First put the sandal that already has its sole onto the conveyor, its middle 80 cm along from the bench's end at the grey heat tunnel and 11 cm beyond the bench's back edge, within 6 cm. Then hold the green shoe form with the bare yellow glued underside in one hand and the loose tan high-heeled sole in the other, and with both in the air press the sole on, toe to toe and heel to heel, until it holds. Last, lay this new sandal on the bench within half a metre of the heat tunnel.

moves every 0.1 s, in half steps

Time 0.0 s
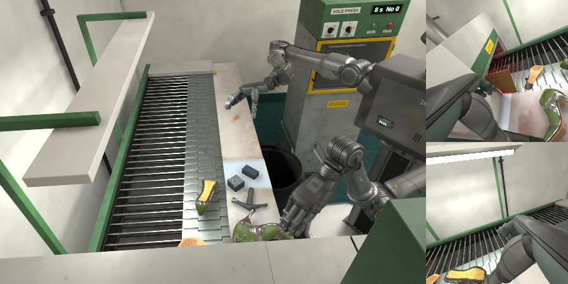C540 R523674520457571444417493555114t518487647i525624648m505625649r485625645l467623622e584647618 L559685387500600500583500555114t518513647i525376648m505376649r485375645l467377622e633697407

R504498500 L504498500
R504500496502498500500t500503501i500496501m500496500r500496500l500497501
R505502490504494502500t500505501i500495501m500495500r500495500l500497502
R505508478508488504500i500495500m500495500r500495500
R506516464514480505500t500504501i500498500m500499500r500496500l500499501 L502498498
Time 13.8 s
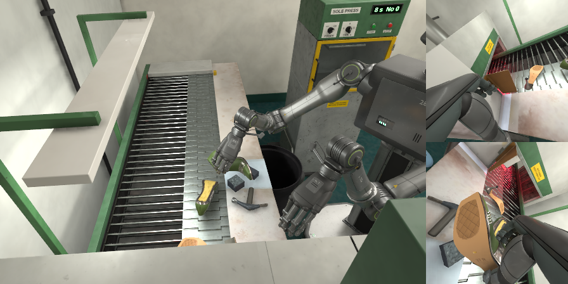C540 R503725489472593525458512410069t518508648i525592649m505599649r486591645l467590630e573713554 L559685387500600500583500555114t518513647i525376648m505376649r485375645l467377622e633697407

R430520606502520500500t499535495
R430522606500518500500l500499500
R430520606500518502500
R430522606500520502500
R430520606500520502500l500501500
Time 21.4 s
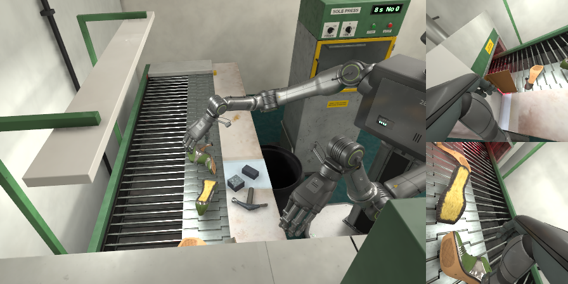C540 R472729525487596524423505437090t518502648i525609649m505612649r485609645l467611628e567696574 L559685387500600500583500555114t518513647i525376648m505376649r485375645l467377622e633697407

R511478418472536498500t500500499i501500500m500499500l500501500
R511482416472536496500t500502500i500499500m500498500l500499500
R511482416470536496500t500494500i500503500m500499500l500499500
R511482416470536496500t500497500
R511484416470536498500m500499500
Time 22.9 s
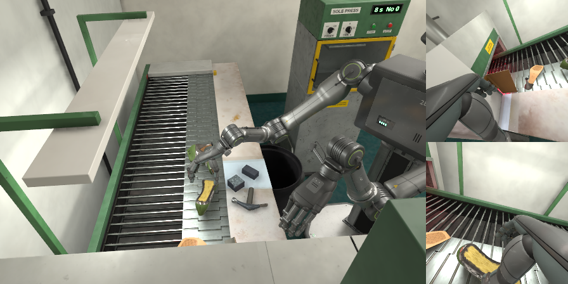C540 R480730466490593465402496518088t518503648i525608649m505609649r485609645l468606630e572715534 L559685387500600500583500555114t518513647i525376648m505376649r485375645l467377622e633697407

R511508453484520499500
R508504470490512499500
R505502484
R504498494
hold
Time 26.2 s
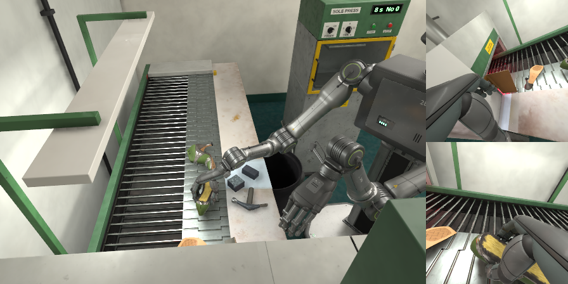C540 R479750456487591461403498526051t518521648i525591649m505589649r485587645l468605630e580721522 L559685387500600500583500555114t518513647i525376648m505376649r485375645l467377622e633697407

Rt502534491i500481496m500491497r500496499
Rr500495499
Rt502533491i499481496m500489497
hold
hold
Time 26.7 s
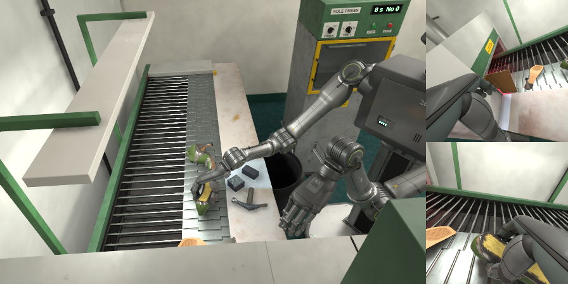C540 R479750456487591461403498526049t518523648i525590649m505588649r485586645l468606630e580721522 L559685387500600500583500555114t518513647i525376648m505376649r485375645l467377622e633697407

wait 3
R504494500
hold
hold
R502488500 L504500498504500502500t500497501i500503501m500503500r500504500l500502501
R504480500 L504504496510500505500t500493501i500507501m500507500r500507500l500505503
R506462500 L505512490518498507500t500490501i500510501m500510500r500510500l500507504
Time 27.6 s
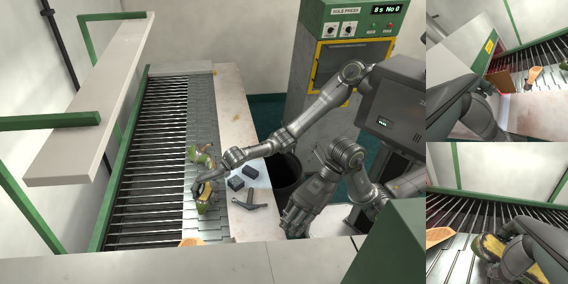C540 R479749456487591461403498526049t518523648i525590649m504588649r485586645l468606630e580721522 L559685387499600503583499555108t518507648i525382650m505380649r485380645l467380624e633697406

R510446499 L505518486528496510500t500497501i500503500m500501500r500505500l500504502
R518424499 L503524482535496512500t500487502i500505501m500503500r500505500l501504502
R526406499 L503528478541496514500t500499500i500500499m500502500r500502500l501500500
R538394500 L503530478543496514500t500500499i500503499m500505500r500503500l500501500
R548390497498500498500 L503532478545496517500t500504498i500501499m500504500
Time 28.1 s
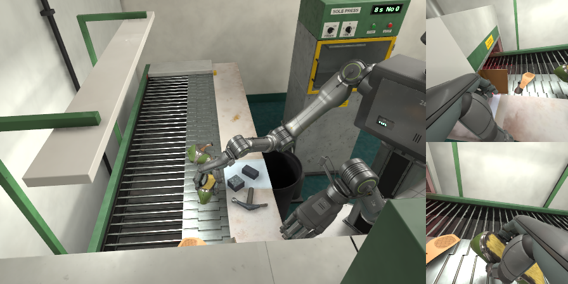C540 R484732456487591460404497526049t519523648i525590649m504589649r485587645l468606630e577719523 L558692384489595530582492556097t518502649i525387649m505386649r485387645l467386627e640702393

R559398487492498494500 L503532478545496517500t500501499i500501500m500501500
R565410476486496491500 L503534478545494517500t500487501i500508501m500504500
R574426460479494487500 L503534478545494517500t500499500i500501500m500501500
R581440444471494482500 L501534480545494517500i500499500
R586450435465492478500 L501536484547494515500m500499500
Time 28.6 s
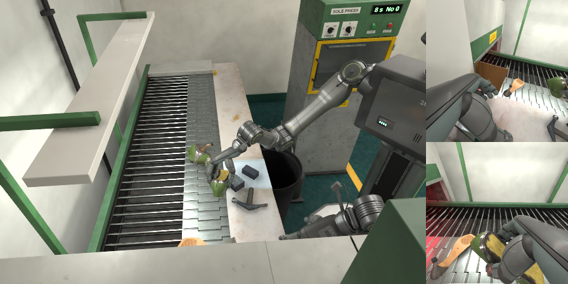C540 R500715448495584446403509523049t518523648i525590649m504589649r485587645l468606630e576718523 L557699381477577559582483555093t518500648i525389649m505389649r485387645l467386627e652709380

R588456431463492478500t501532491r501494499 L501538490547494511500m500499500
R588458431463492478500 L502538498546494507500
R588460431461492478500 L506534504546494503500
R588460429461492478500 L516524507546494499500
R590460429461492478500 L528512506546496495500
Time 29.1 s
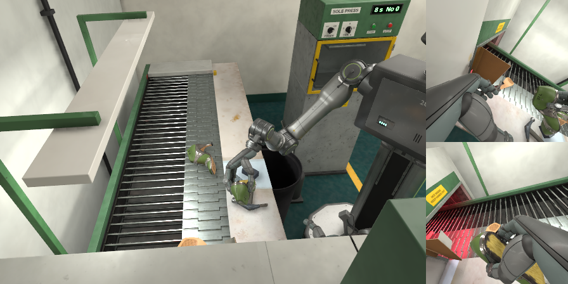C540 R519706431511564424405530512049t518523648i525590649m504589649r485587645l468606630e580721519 L558705382472551581580466549095t518501648i525388649m505388649r485387645l467386627e662715376

R590460429461492478500 L542496500544498492500
R590460429461492478500 L554486497544500492500
R588460429461492478500 L558480495544502492500
R588462427461492478500 L558478495542504492500
R588462429461492478500 L548480497536504494500
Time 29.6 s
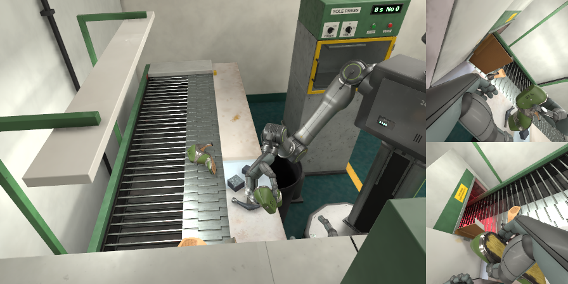C540 R539697414524536410412547495048t517523648i525590649m504589649r485587645l468606630e589726511 L569701382474522594578447534095t518501648i525388649m505388649r485387645l467386627e673718369

R588462429461492478500 L538484498526502495500
R584462433463494480500 L522490499516502497500
R578466438467494480500 L512494501
R563474451475494485500
R544480464481496489500
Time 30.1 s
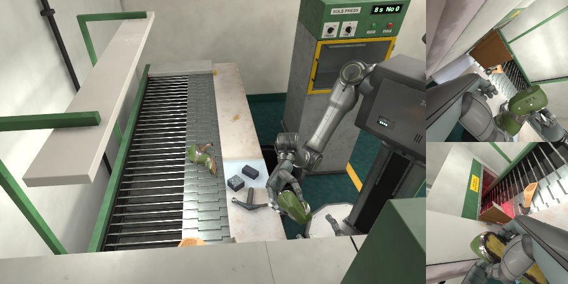C540 R557689400532509406420556478048t517523648i525590649m504589649r485587645l468606630e605731499 L573699382476513596577443527095t518501648i525388649m505388649r485387645l467386627e677719367

R525488483488498493500
R512492495
hold
hold
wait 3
R500498504 L504496504
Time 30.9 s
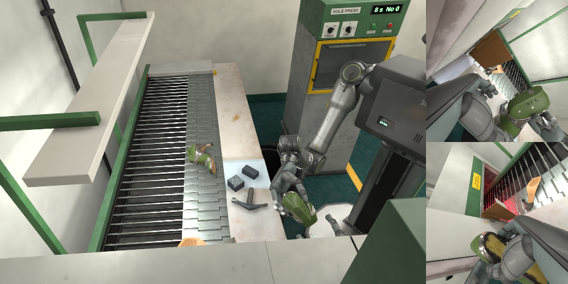C540 R559688398532505405421556476048t517523648i525590649m504589649r485587645l468606630e608732496 L573699382476513596577443527095t518501648i525388649m505388649r485387645l467386627e677719367

hold
Rt504532492r500493498 L504496504
hold
hold
L500496506498502502500
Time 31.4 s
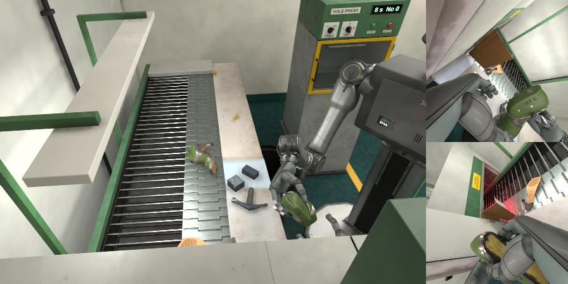C540 R558688399532505405421556476049t517523648i525590649m504589649r485587645l468606630e608732497 L573699382476513596577443527095t518501648i525388649m505388649r485387645l467386627e677719367

L497496512494506502500t500499500i500501500m500502500r500502500l500503502
L491496524490510501500t499500500i500499500m500501500r500504500
L488498533488514503500t500491501i500504500m500502500r500503500l500502501
L487502547488512503500t500499500i500501500r500501500
L487504555490510501500t500499500i499500500
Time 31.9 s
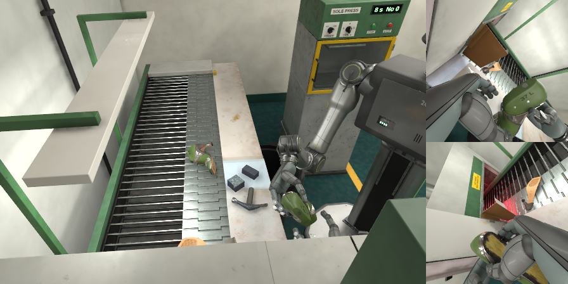C540 R558688399532505405421556476049t517523648i525590649m504589649r485587645l468606630e608732497 L571700389483520596580446525089t518497649i525390649m505390649r485390645l467389628e672718370

L491506562t500488500i500506501m500505500
L493508562t500501500i500501500m500501500r500502500l500504501
L495512560t500500499i501503499m500504500r500504500
L495510554498500502500t500503499i500501499r500504500
L496508544t500502500i500499500m500501500
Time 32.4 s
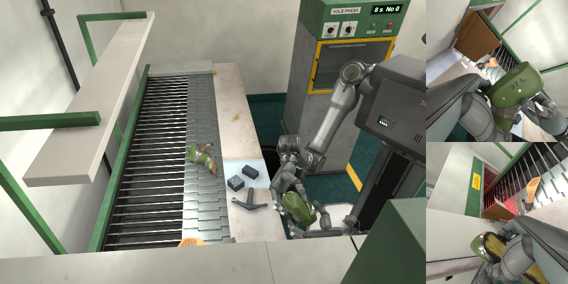C540 R558688399532505405421556476049t517523648i525590649m504589649r485587645l468606630e608732497 L568702401485522596581447525082t518494648i525394649m505394649r485394645l467393629e668722381

L496506536t500489500i500505500m500504499
L499504526500500500500t500499500i500502500m500501500
L499500518t500492500i500505500m500502500
L501498510t500504500i500499500m500499501
hold
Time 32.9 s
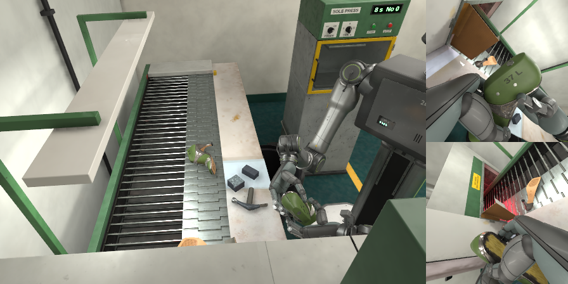C540 R558688399532505405421556476049t517523648i525590649m504589649r485587645l468606630e608732497 L568703405484522596581447525076t518490648i525397649m505396649r485394645l467393629e667724386

Lm500499500
R504496502500500498500 L502498502t500499500i500502500m500502500r500502500l500505501
Lt500497500i500505500m500505500r500505500l500508501
Rt504532492m501489497r500494499l499499500 Lr500505500
Lt500497500i500505500m500505500r500505500l500505500
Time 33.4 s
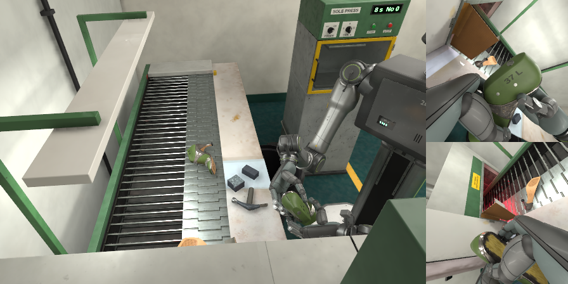C540 R558688399532505405421557476049t517523648i525590649m505589649r485587645l468605630e608732497 L568703405484522596581447525072t518490648i524400649m505400649r485399645l467401630e667724386

Lt500497500i500505500m500505500r500505500l500504500
Rl499499500 Lt500497500i501505500m500505500r500505500l500504500
Lt500497500i501505500m500505500r500505500l500505500
Lt500496500i501505500m500506500r500505500l500505500
Lt500496500i500505500m500501500r500505500l500505500
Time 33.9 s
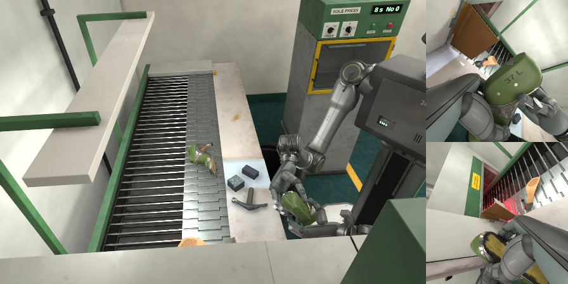C540 R559688399532505405421557476049t518523648i525590649m505589649r485587645l467604630e608732497 L568703405484522596581447525062t518486648i525406649m505406650r485406645l467408630e667724386

Lt500501499i500505500r500505500l500505500
Li500505500m500499499r499500500l500505500
Lt500501500i500505500r500499500l500505500
Li500505500r500499500l500505500
Lt500491500i500503500m500502500r500501500l500497500
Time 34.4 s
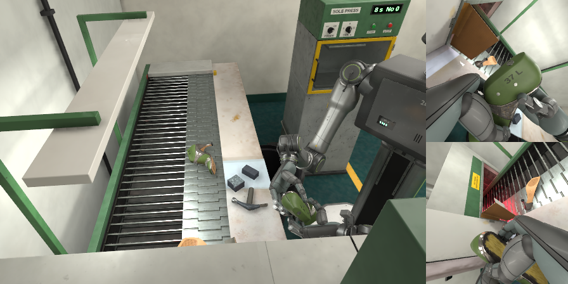C540 R559688399532505405421557476049t518523648i524590649m505588649r485586645l467604630e608732497 L568703405484522596581447525062t518488648i525411649m505405649r485407645l467416630e667724386

Lt501478497i500509498m500506499r500503500
Lt502466494i500516497m500509499r500504499
Lt502465493i500518496m500509498r500505499
Lt502465493i500520496m500512498l501501500
Li499521496l501502500
hold
Lt502465492l500501500
R502496500
R502498500t502525495i500486498m501491498r500496499l499499500
Rt501508499i500495500m500497500r500499500l499500500
Rt500499500i500501500m500501500r500501500l500501500
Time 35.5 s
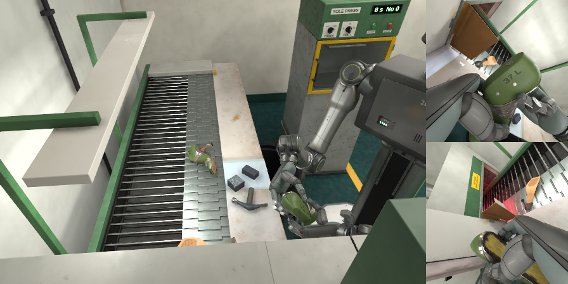C540 R558688399532505405421557476049t518522648i524590649m505589649r485587645l467603630e608732497 L568703405484522596581447525056t518483648i525411650m505407649r485409644l467413630e667724386

Rl501499500
Ri500501500m500501500r500501500
Rt501500500r500501500l501498501
Rt501497500i500502500m500503500r500503500l500504500
Rt500492500i500506500m500506500r500508500l500504499
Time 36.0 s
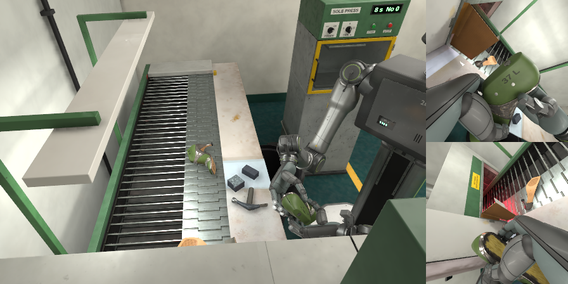C540 R558688399532505405421557476056t518520648i524594649m504593650r485590645l468605630e608732497 L568704406485522596581447525056t518483648i524411650m505407650r485409644l467413630e667724386

Rt500491500i500510500m500510499r500509500l500506498
R502498502500500502500t500494500i501509499m500506499r500508500l499506498
Rt500498500i501503500m500502500l500503499 Li500522495m500512497r501503500
Ri500498500l500501500
Ri500496500l500499500
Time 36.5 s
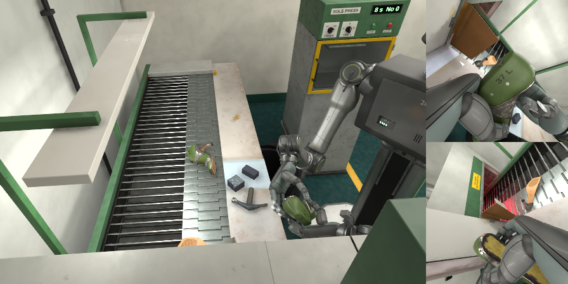C540 R558688399532505405421556476070t518512648i525601649m504599649r485599645l467611628e608732497 L568704406485522596581447525056t518482648i524410650m504407650r485411644l467413630e667724386

Rl500498501
hold
Ri500499500l499500500
Rl500499500
R502498508l500498501
R499496516l500498501
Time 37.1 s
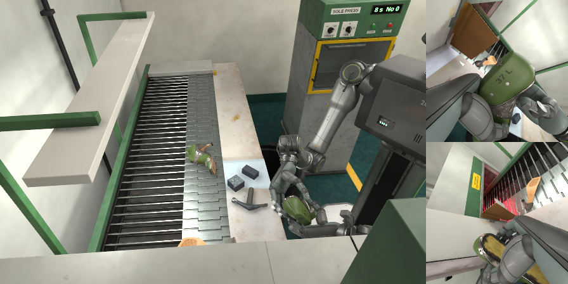C540 R558688399532505405421556476069t518512648i525599649m504599650r485600645l467607629e608732497 L568703406485522596581447525056t518482648i524410650m504407650r485411644l467413630e667724386

R492496534l500498501
R487494547l499500500
R483496561l500498500
R482494565l500499500
R483496559l501494500
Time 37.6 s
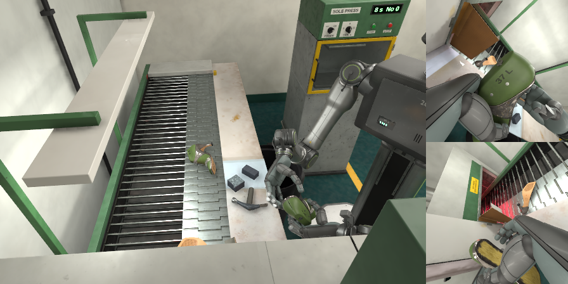C540 R555688409532505405421556476069t518512648i525599649m504599650r485600645l468601631e602733508 L568703406485522596581447525056t518482648i524410650m504407650r485411644l467413630e667724386

R487496547l500500499
R492496530l499503498
Rl498506498 Lm501513496
Rl499505498
Rl499504498
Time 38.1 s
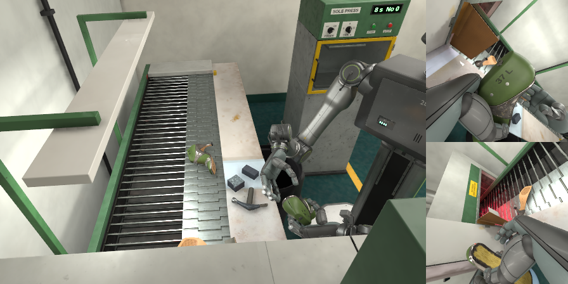C540 R553687415532505405421556476069t518513648i525599649m504599650r485600645l468597632e598732516 L568703406485522596581447525056t518483648i525411650m505407649r485411644l467413630e667724386

Rl499504498
R502498502l499504498
Rl499505498
Rt500502500i500498500m500498499r500498500l499509498
R500498500500498504500t500505500i500495500m500494499r500495500l499505498
R498496500500496508500t500509500i500491500m500491500r500491500l499500498
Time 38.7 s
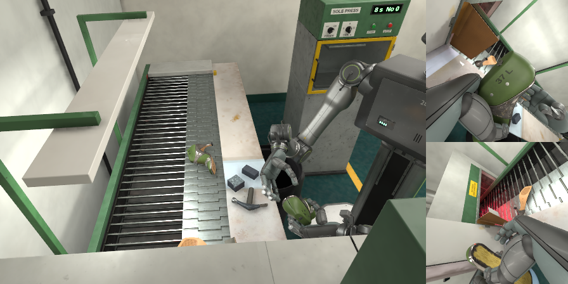C540 R553687415532505406421556476065t518514648i525597649m504597649r485598645l468602631e597732516 L568703406485522596581447525056t518483648i525411650m505407649r485411644l467413630e667724386

R492496500501492516500t500510500i500495500m500494500r500495500l499494499
R486496499501488524500t500504500i500495500m500495500r500495500 L502494500
R480496499500482534500t500503500i500496500m500496500r500496500l499495499 L502486500502500504500
R478496499500480538500t500502500i500498500m500499500l500494500 L504472500506498506500
R476494499502480542500t501513497i500494499m500497499 L504446498511494513500
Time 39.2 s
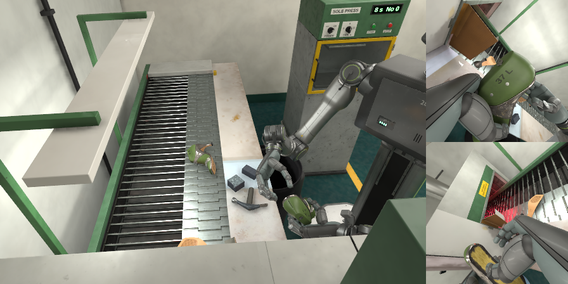C540 R549687415541512409414540467048t518523648i525588649m504588649r485589645l467593630e593730519 L567702406484520597582448525056t518483648i525411650m505407649r485411644l467413630e667724386

R476494497502480542500t500501500i500499500m500499500l500499500 L506420496517490519500
R476494497502480542500t500506499i500496500m500497500l500499500 L506396494525486525500
R476494497502480540500t499494502i500502501m500500501 L506382494528484530500
R476494497502480542500 L504374494530484532500
R476494497502478542500 L504372496530484532500
